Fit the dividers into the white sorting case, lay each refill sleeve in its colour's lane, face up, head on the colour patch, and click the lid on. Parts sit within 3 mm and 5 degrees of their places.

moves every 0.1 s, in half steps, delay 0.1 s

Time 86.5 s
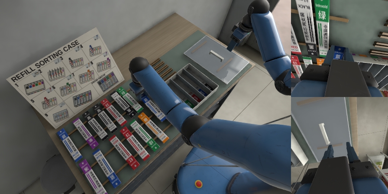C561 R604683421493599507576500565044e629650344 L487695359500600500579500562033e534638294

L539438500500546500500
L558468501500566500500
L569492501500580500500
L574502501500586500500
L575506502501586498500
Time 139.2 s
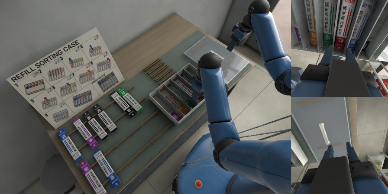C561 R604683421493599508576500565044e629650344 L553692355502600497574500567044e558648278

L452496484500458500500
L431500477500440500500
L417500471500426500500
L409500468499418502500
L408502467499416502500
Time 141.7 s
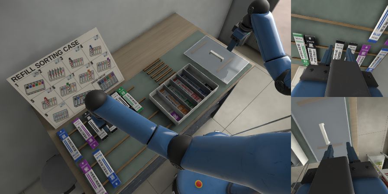C561 R604683421493599508576500565044e629650344 L453692320500600500423500436044e521638279

hold
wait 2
L500514500
L502530501
L503538499
L503540499
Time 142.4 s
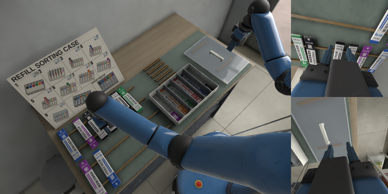C561 R604683421493599508576500565044e629650344 L454697320501600500423500436044e522639279

L500532500
L500518500
L500506500
hold
hold
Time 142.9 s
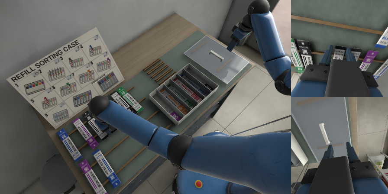C561 R604683421493599508576500565044e629650344 L454702320500600500423500436044e522639279

L500500500500500500460
L500500500500500500460
L500500500499500502460
hold
L500498500500500500464
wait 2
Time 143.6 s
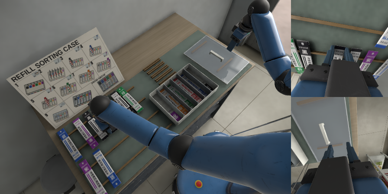C561 R604683421493599508576500565044e629650344 L453702320500600500423500436033e522639279

hold
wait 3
L502480501
L506458502500504500500
L519444512500516500500
L534444528500532500500
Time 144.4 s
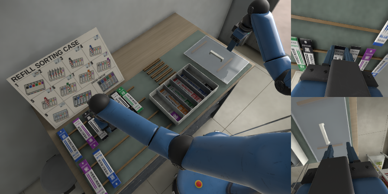C561 R604683421493599508576500565044e629650344 L454696320500600500421500438033e523639279

L555464545498552499500
L573488562499570497500
L585500571499580497500
L588500573498584499500
L590500574500586500500
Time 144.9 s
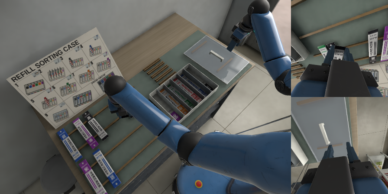C561 R604683421493600508576500565044e629650344 L473690336500600499400500495033e532641283

L592502574501588498500
L589500576500586500500
L589500576500586500500
L591500576500586500500
L591500576500586500500
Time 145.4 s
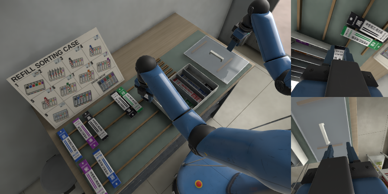C561 R604683421493599508576500565044e629650344 L498690357498600499429500571033e541641290

L589500576498588499500
L589500576500588500500
L591500576500586500500
L591500576500586500500
L589500576501586498500
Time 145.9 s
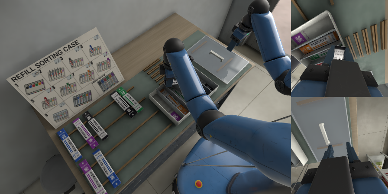C561 R604683421493599508576500565044e629650344 L526690380496600500514501599033e548636303

L588500575503586499500
L578498566502576501500
L566498554502562501500
L547498538501544498500
L529498523501528498500
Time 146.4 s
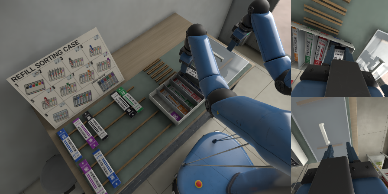C561 R604683421493599508576500565044e629650344 L545690396497600503569500572033e555628315

L512498512500514500500
L503500503
hold
hold
hold
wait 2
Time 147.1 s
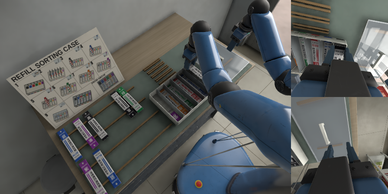C561 R604683421493599508576500565044e629650344 L547690398497600503576500565033e555626317

L504500495509500508500
L508502491520500515500
L508504486525500522500
L510502487525500522500
L507504490518500514500
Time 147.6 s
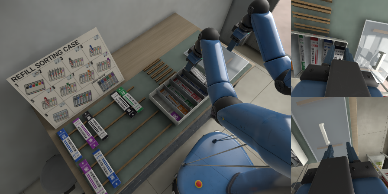C561 R604683421493599508576500565044e629650344 L549691396483597519576500565033e560636304

L503506497508500506500
L500506500
L500504500499500502514
L500500500500500500511
hold
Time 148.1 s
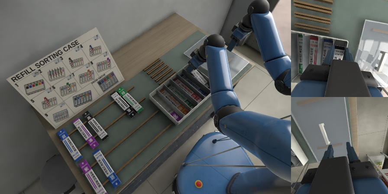C561 R604683421493600507576500565044e629650344 L550692395480595523576500565033e561638302

hold
hold
hold
hold
hold
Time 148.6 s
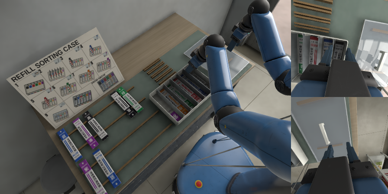C561 R604683421493599508576500565044e629650344 L550692395481595523576499565044e560638302

hold
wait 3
L492492494500494500500
L482488486498484499500
L463492469496468498500
L440498452497452497500
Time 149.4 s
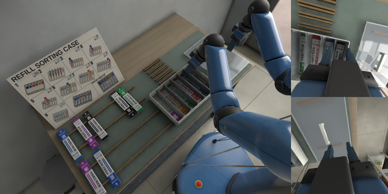C561 R604683421493599507576500565044e629650344 L547690393479596521570500572044e559638301

L421500436498436495500
L409502424496424494500
L402502419497418492500
L402502419499416493500
L402502419499414493500
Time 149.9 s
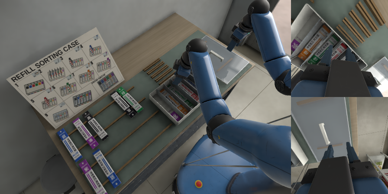C561 R604683421493599508576500565044e629650344 L523690374477597503509499600044e551642293

L404500419499414491500
L404500419501416492500
L403502421502416494500
L405502422504416495500
L404500424506416496500
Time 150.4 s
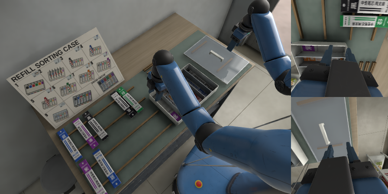C561 R604683421493599508576500565044e629650344 L496691352489599490433500574044e541642288

L404500424506416496500
L404500424508416497500
L403500426507418499500
L403500426506418501500
L403500426508416501500
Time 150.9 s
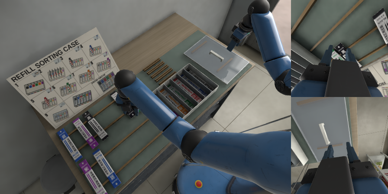C561 R604683421493599508576500565044e629650344 L469691331500600493400500503044e528640282

L405500428507418503500
L414500437505428504500
L427500447505440504500
L449500463503458503500
L470498478501474503500
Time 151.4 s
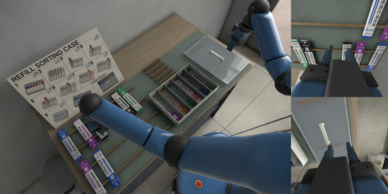C561 R604683421493599508576500565044e629650344 L446692313501600500421500439044e516636277

L487498490501488503500
hold
hold
hold
hold
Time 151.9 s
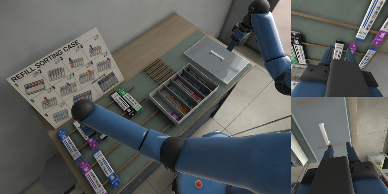C561 R604683421493599508576500565044e629650344 L444692311500600500426500433044e516636277

hold
hold
L500514500
L499530497
L501538498
L501540498
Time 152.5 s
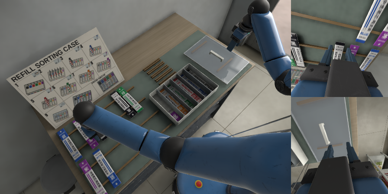C561 R604683421493599508576500565044e629650344 L443698311500600500426500433044e516636277

L500530500
L500518500
hold
hold
L500500500500500500460
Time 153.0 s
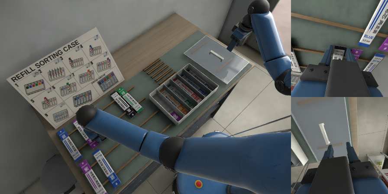C561 R604683421493599508576500565044e629650344 L443702311500600500426500433044e516636277

L500500500500500500460
L500500500500500500460
hold
L501498498500500500460
L500498500500500500490
L500500500500500500490
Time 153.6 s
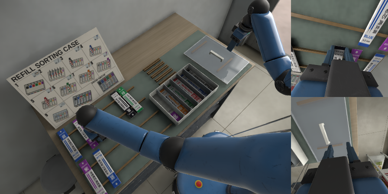C561 R604683421493599508576500565044e629650344 L443702311500600500426500433033e516636277

L500500500500500500490
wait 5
L502480501
L503458503500504500500
L514446513500514500500
L531444524498526499500
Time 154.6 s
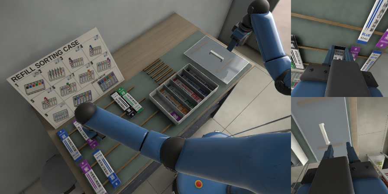C561 R604683421493599508576500565044e629650344 L445695312500600500423500436033e517637277

L554462543498546499500
L572486559499562497500
L585498571499572497500
L589500576500578500500
L591502576500580500500
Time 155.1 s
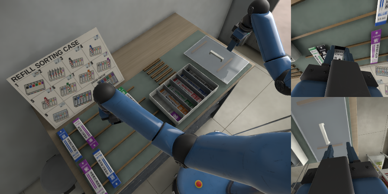C561 R604683421493600508576500565044e629650344 L465689329499600499400499491033e528641281

L594502575498580499500
L591500576498580499500
L591500576501580498500
L590500578501580498500
L590500578500580500500
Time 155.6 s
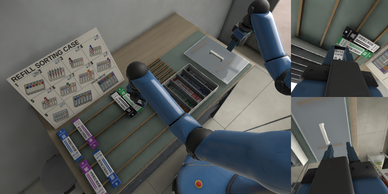C561 R604683421493599508576500565044e629650344 L490690350498600498423500564033e538642287

L590500578500580500500
L591500576500580500500
L591500576500580500500
L591500576500580500500
L593500577500580500500
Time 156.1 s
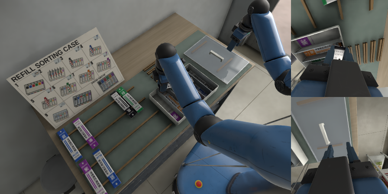C561 R604683421493599508576500565044e629650344 L516690371497600499490500599033e545639297

L592500579501580498500
L590500578501580498500
L588500575502578501500
L579498564502568501500
L564498554503556499500
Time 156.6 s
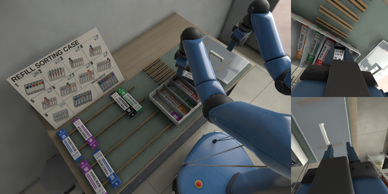C561 R604683421493599508576500565044e629650344 L540690392496600502560501580033e553631312

L544498539503540499500
L527498523500524500500
L513500510500512500500
hold
hold
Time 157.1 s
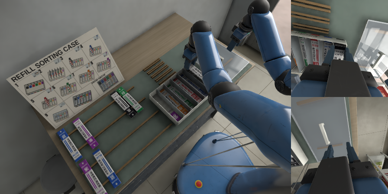C561 R604683421493599508576500565044e629650344 L547690398497600503576500565033e555627317

hold
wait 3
L502500496508500508500
L506502492518500514500
L507502488523500518500
L507502490522500520500
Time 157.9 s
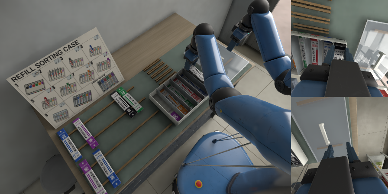C561 R604684421493600507576500565044e629650344 L548691397490599512576500565033e558633309

L505504493514500513500
L503506497507500505500
L500506500
L499504502500500500514
L500500500500500500511
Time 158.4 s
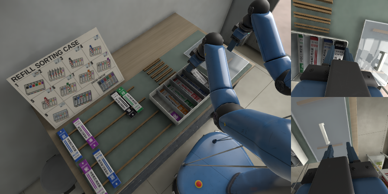C561 R604683421493599507576500565044e629650344 L549692396482596521576500565033e560637304

hold
hold
hold
hold
hold
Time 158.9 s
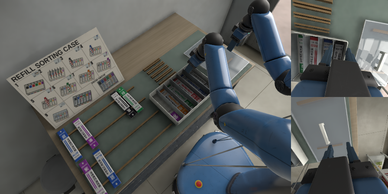C561 R604683421493599508576500565044e629650344 L549692396482596521576500565044e560637304

hold
hold
hold
L491492492
L478488480498500499500
L456492459497500497500
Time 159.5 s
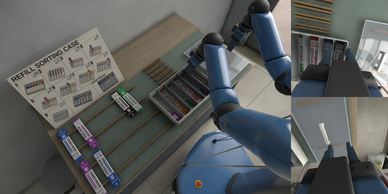C561 R604683421493599507576500565044e629650344 L548691394482596521576500565044e559638302

L437498440497500497500
L421500425495500496500
L416502418494502498500
L412502416494502498500
L411502418495500496500
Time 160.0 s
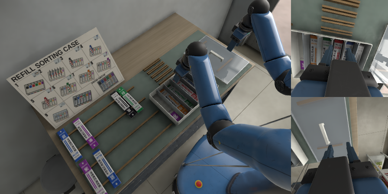C561 R604683421493599507576500565044e629650344 L528690376486597517576500564044e553645287

L413500419495500496500
L414502417493500497500
L412502416493500497500
L412502416494502498500
L413500419494502498500
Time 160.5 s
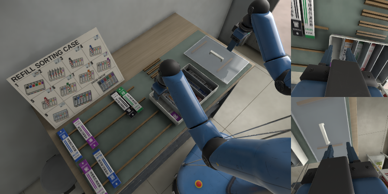C561 R604683421493599507576500565044e629650344 L503691353490599513577500564044e548647276

L411500418494500498500
L412500416494500498500
L414502417493500495500
L411502418493500497500
L409500417494502498500
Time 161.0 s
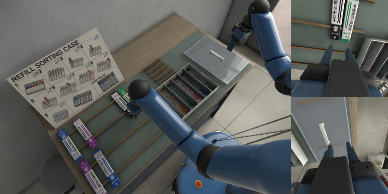C561 R604683421493599508576500565044e629650344 L479691330494600508577499563044e540647272

L409500417494502498500
L411500418494500498500
L411500418493500497500
L411500418493502497500
L415500420494502498500
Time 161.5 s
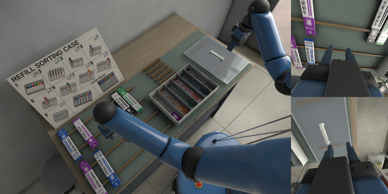C561 R604683421493599508576500565044e629650344 L455691307498600503578499562044e526642271

L422500427494500498500
L443498445
L463498464
L483498484497500501500
L494498498
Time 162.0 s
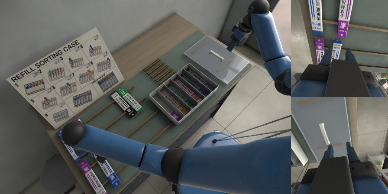C561 R604683421493599508576500565044e629650344 L439692291500600501579500562044e515637269

hold
L502500501500500500500
hold
hold
hold
L500514500
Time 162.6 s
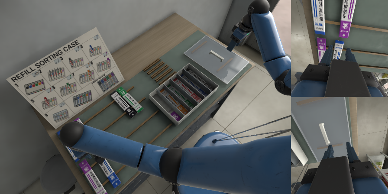C561 R604683421493599508576500565044e629650344 L439692291500600500579500562044e515637269

L501530498
L499538497
L501540498
L501530498
L500518500
